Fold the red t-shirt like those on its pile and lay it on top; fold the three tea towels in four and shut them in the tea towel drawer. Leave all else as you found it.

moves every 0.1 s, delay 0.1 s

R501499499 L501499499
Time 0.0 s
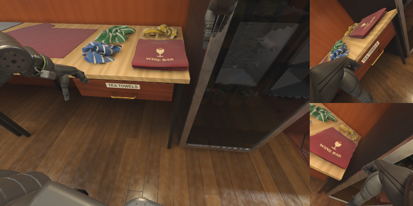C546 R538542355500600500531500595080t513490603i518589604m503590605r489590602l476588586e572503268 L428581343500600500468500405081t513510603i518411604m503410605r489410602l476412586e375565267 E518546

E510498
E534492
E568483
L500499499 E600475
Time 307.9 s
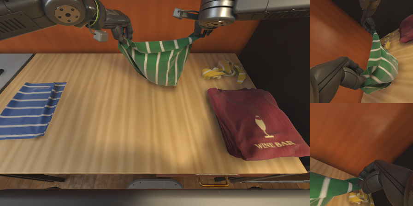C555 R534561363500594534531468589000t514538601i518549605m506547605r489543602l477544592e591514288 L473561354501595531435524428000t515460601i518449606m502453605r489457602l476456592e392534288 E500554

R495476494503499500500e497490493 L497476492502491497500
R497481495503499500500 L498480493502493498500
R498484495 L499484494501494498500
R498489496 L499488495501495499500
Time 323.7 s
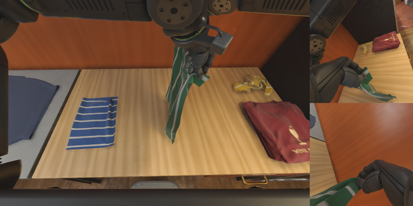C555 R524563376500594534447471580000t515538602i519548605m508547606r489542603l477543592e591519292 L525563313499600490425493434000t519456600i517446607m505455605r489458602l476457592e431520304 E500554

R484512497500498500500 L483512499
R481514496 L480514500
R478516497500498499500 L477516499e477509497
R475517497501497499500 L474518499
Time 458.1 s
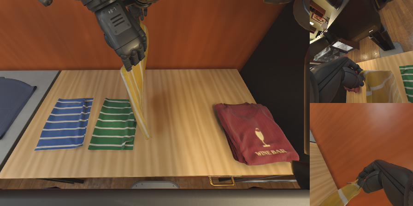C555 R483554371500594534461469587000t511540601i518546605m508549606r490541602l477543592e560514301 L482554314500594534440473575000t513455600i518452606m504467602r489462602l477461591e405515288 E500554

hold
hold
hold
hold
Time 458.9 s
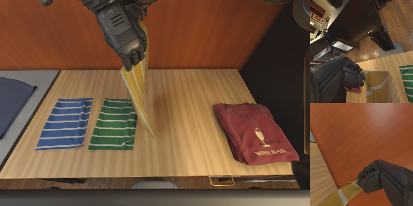C555 R482554371500594534461469587000t511540601i518546605m508549606r490541602l477543592e560514301 L482554314500594534440473575000t513455600i518452606m504467602r489462602l477461591e405515288 E500554

hold
hold
hold
hold
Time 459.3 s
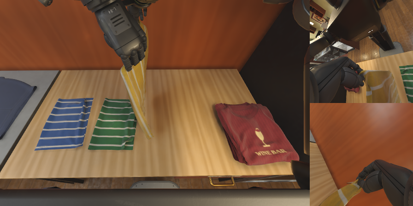C555 R482554371500594534461469587000t511540601i518546605m508549606r490541602l477543592e560514301 L482554314500594534440473575000t513455600i518452606m504467602r489462602l477461591e405515288 E500554

hold
hold
hold
hold
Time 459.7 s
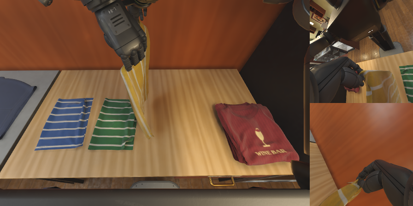C555 R482554371500594534461469587000t511540601i518546605m508549606r490541602l477543592e560514301 L482554314500594534440473575000t513455600i518452606m504467602r489462602l477461591e405515288 E500554

hold
hold
hold
hold
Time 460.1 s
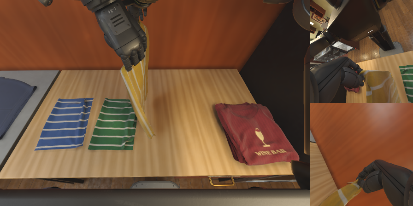C555 R482554371500594534461469587000t511540601i518546605m508549606r490541602l477543592e560514301 L482554314500594534440473575000t513455600i518452606m504467602r489462602l477461591e405515288 E500554

hold
hold
hold
hold
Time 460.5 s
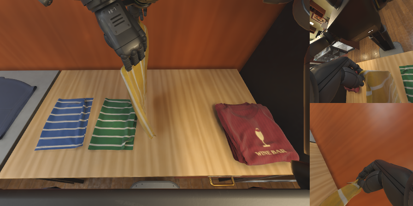C555 R482554371500594534461469587000t511540601i518546605m508549606r490541602l477543592e560514301 L482554314500594534440473575000t513455600i518452606m504467602r489462602l477461591e405515288 E500554

hold
hold
hold
hold
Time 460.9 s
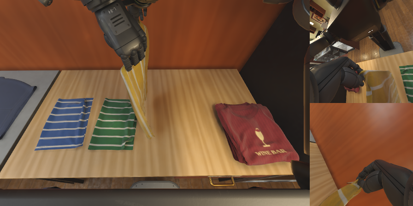C555 R482554371500594534461469587000t511540601i518546605m508549606r490541602l477543592e560514301 L482554314500594534440473575000t513455600i518452606m504467602r489462602l477461591e405515288 E500554

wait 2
R501500498 L501500498
R501500497 L501500497
R501501495 L501501496
R502502494 L501502494499500501500
R502503492 L501504492
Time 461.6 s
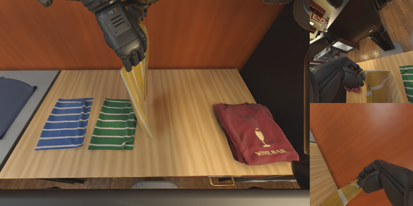C555 R483554371500594534461469587000t511540601i518546605m508549606r490541602l477543592e560514301 L482554314500594534440473575000t513455600i518452606m504467602r489462602l477461591e405515288 E500554

R502504490 L502505490
R502506489500499500500 L502506489498500500500
R503507488 L503507488
R503509488e505499499 L503509489497500500500
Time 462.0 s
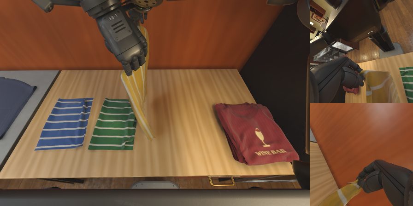C555 R483556368500594534461469587000t511540601i518546605m508549606r490541602l477543592e561514301 L483556312499594533440473576000t513455600i518452606m504467602r489462602l477461591e404516288 E500554

R505511490e504499499 L504511490
R506513493 L506513493498500500500
R508514497500501500500 L508514497
R511516502501502500500 L511516502
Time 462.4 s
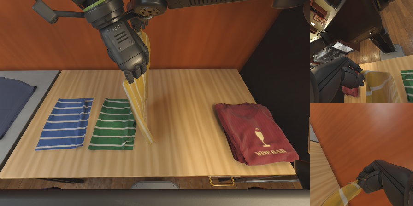C555 R484560365500594534461469586000t511540601i518546605m508549606r490541602l477543592e563514300 L484559309499595531440475576000t513455600i518452606m504467602r489462602l477461591e404517288 E500554

R514518506500502501500 L514518506499500500500e512503511
R517519510500502501500 L517519510
R519520512500503501500 L519520511
R520519512 L520520511
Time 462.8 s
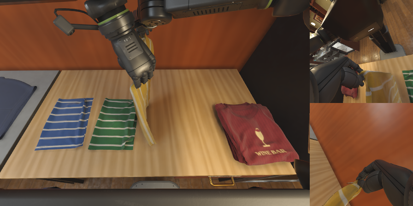C555 R488565367500594534463468587000t511540601i518546605m508549606r490541602l477543592e565516302 L487565310499596530440476576000t513455600i518452606m504467602r489462602l477461591e408518292 E500554

R521519511500502501500 L521519510
R521518510500502501500 L521519510500500499500
R522518509500502501500 L521518509499499499500
R522517508501502501500e512510502 L522517509e521506514
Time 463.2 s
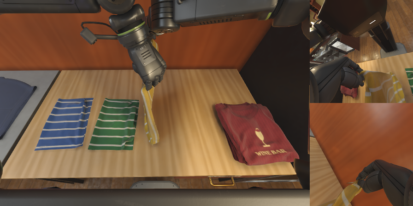C555 R494571371500594534465468588000t511540601i518546605m508549606r490541602l477543592e569521303 L494571314499596529440476576000t513455600i518452606m504467602r489462602l477461591e413520296 E500554

R523517508 L523517508498498499500e523505513
R524517507500502500500 L524516508
R525517507500502500500 L525517507498498499500
R526517506500502500500 L525517506
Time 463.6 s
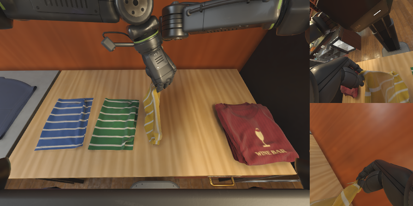C555 R501577374499594535467467589000t511540601i518546605m508549606r490541602l477543592e574524303 L501577317500596527439478576000t513455600i518452606m504467602r489462602l477461591e420521301 E500554

R526517506500502501500 L525517505499498500500
R526517504500502501500 L525517504499498500500
R525517502e516511498 L526517502499498499500
R525517501500502500500e516510497 L525517501499498499500
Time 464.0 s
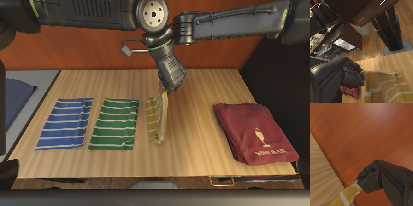C555 R509583376500594534469467589000t511540601i518546605m508549606r490541602l477543592e579528302 L509583320499597526437480575000t513455600i518452606m504467602r489462602l477461591e428524305 E500554

R525518500500502501500e516511497 L525518500499499499500
R526518500e517512496 L525518500499499499500
R526518500500502501500 L526519500
R526519500500502500500 L526519500499499499500
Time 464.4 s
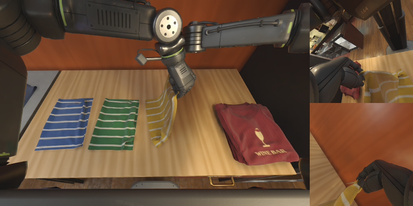C555 R517589377499594534471467590000t511540601i518546605m508549606r490541602l477543592e585531301 L517589320499597524436481574000t513455600i518452606m504467602r489462602l477461591e435528308 E500554

R526519500500503500500 L526519499499499500500e527512506
R526518500 L526519499499499500500e528512505
R526519499500502501500 L526519499e528512504
R527519499500502501500 L526519499499499499500e527515504
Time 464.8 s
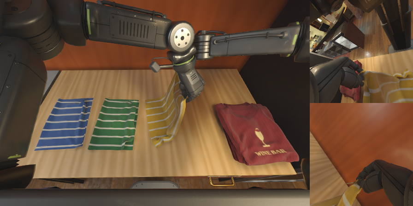C555 R526595378500594534474467591000t511540601i518546605m508549606r490541602l477543592e590535299 L525595321499597523435482574000t513455600i518452606m504467602r489462602l477461591e444531310 E500554

R527519499500502501500 L526519499
R526519499 L526519499499499499500
R525518499500502500500 L524518499e523526504
R523517499500502500500 L523516499499499499500e520530504
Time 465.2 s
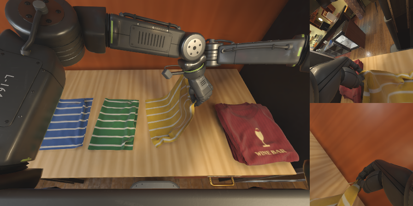C555 R535601378499594534476467591000t511540601i518546605m508549606r490541602l477543592e596540297 L534601321499598522434483573000t513455600i518452606m504467602r489462602l477461591e452536311 E500554

R521515499 L521515499e518530503
R518513499500502501500 L518513499e516529502
R516512499 L516512498500499500500e515528501
R514510499 L514510499e514525500
